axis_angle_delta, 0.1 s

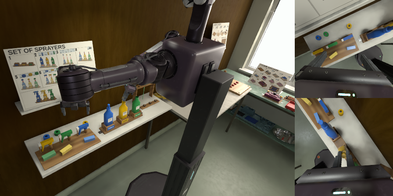R 434 52 1010, 17 28 -95, 86 -51 0, 13. L 423 397 1050, 23 -13 -96, -50 -87 0, 110. Base. Camera -351 731 1691, 55 -65 -53, -70 -70 13

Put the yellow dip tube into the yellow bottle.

right position: 0.0 0.0 -0.7; gripper: 0.0
left position: 0.0 0.0 0.0
base: 0.0 0.0 0.0
